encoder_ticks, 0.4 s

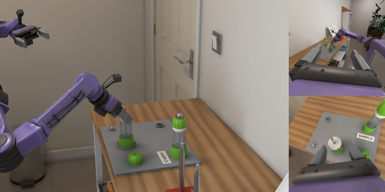R joints 140 108 59 126 57 83 -13, 480 -417 1016, 66 12 -74, 18 -98 0, 67. L joints 160 80 47 140 8 -32 115, 338 58 1221, 13 -99 -7, -97 -12 -21, 94. Torso joints 691. Camera -171 -1675 1630, 48 80 -35, 86 -51 -1
3638,3273,2715,3478,2692,2989,1904,67,3873,2957,2583,3640,2135,1681,3358,94,691

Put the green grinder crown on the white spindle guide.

3598,3433,2755,3480,2562,2996,1915,67,3872,2956,2584,3639,2136,1681,3357,94,691
